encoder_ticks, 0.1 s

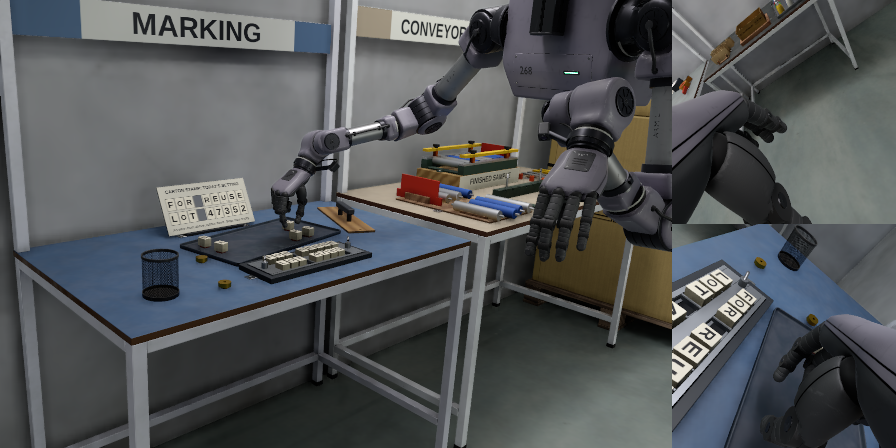R joints -12 50 91 63 -45 -23, 417 -520 77, -1 0 -100, 96 29 -1, 21, tips 15 22 124, 23 71 125, 5 44 74, -11 40 66, -27 37 59. L joints -4 7 139 -9 -101 23, 380 330 260, 1 0 -100, -91 -42 0, 96, tips 15 12 123, 26 -105 124, 5 -106 125, -16 -106 122, -40 -102 103. Torso joints 509. Base. Camera 1072 938 501, -46 -85 -26, -88 47 5
1917,2615,3087,2765,1536,1792,21,15,22,124,23,71,125,5,44,74,-11,40,66,-27,37,59,1999,2131,3632,1943,898,2312,96,15,12,123,26,-105,124,5,-106,125,-16,-106,122,-40,-102,103,509,0,0,2048

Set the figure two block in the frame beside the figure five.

1832,2631,3098,2521,1633,2208,20,15,22,124,23,71,125,5,44,73,-11,40,66,-27,37,59,2000,2129,3631,1940,899,2310,96,15,12,123,26,-105,124,5,-106,125,-16,-106,122,-40,-102,103,509,0,0,2048
